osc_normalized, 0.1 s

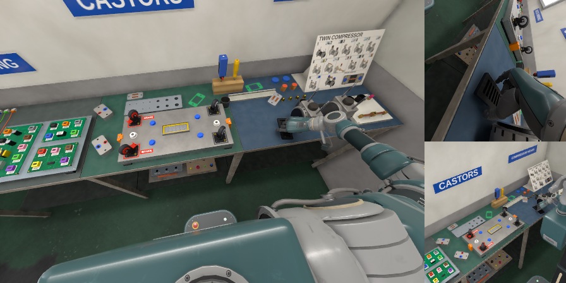R 491 -485 16, 47 -10 -88, 21 98 0, 51, tips 15 2 125, 15 92 126, 6 44 74, -10 40 66, -21 39 60. Base. Head -10 60. Camera 136 -18 658, 48 -8 -87, -17 -98 0

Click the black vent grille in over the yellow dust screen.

[0.000, 0.000, 0.000, 0.000, 0.000, 0.000, -0.03, -0.005, 0.010, 0.001, 0.000, -0.016, 0.000, 0.000, 0.000, 0.000, 0.000, 0.000, 0.000, 0.000, 0.000, 0.000, 0.000, 0.000, 0.000, 0.000, 0.000]
